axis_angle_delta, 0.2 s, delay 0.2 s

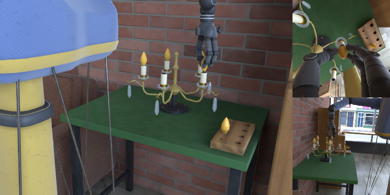R 687 -253 262, -3 -4 -100, -58 -81 5, 21, tips 0 -21 176, 15 22 177, -15 23 178. Base. Camera -544 -728 520, 80 51 -32, 54 -84 2

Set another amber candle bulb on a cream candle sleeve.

position: 0.1 -0.4 -0.3; rotation: 0.00 0.00 -1.00 43.5; gripper: 0.6; thumb: 0.0 0.7 -0.2; index: 0.0 -0.5 -0.1; middle: 0.0 -0.8 -0.2
base: 0.0 0.0 0.0
